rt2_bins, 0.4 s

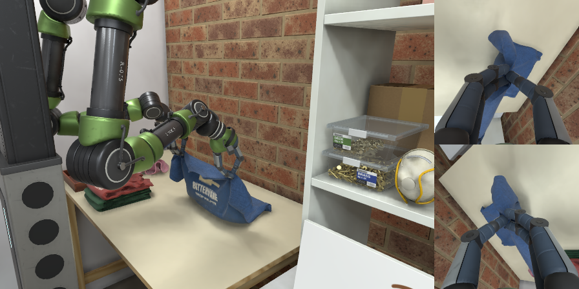R 425 -155 219, 28 0 -96, -90 34 -26, 0, tips 0 -7 144, 12 4 147, -12 3 146. L 424 142 219, 27 0 -96, 93 27 26, 0, tips 0 8 144, 12 -4 146, -12 -3 146. Base. Camera -224 -889 587, 60 75 -27, 78 -63 0

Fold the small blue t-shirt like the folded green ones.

0 85 128 83 128 143 128 254 128 128 128 128 128 128 128 128 128 85 128 83 128 142 128 255 128 128 128 128 128 128 128 128 128 128 128 128
